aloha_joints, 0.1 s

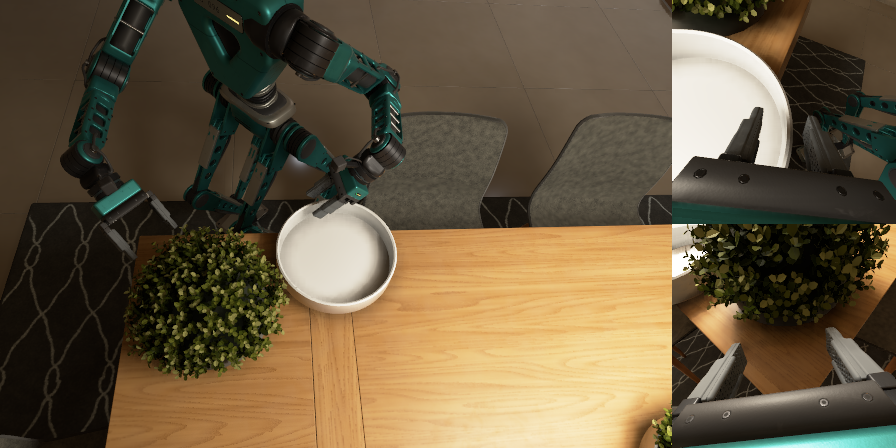R joints 49 -1 -54 67 -103 58 -53, 487 180 828, 0 83 -56, 100 4 5, 94. L joints -51 6 66 136 -89 87 -64, 172 370 827, 59 -39 -70, -55 -83 0, 48. Torso joints 134. Camera 662 735 1711, -46 -28 -84, -64 76 9
[-0.882, 0.100, 1.143, 2.379, -1.558, 1.516, -1.112, 0.52, 0.856, -0.011, -0.937, 1.173, -1.792, 1.017, -0.922, 1.00, 0.134]

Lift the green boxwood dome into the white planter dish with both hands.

[-0.821, 0.306, 1.165, 2.295, -1.479, 1.558, -1.048, 0.89, 0.857, -0.011, -0.937, 1.173, -1.792, 1.017, -0.922, 1.00, 0.134]
